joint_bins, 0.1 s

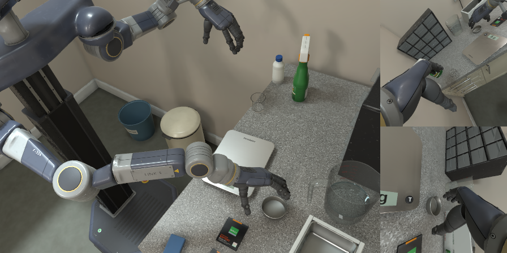R joints -11 78 -72 30 57 -40 -26, 729 105 970, 46 -19 -87, 47 88 6, 89, tips 15 -5 124, 21 99 126, 4 99 125, -12 100 122, -28 99 105. L joints 90 80 -47 105 84 -97 8, 388 430 1157, 0 0 -100, -100 0 0, 96, tips 15 12 123, 21 -106 124, 4 -106 125, -13 -107 122, -28 -104 102. Torso joints 601. Camera 919 -249 1767, -50 44 -75, 78 60 -17

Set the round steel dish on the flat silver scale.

118 127 134 109 136 137 113 221 128 132 128 128 125 128 128 125 128 128 125 128 128 127 128 128 128 128 128 128 128 128 255 128 128 128 128 128 128 128 128 128 128 128 128 128 128 128 128
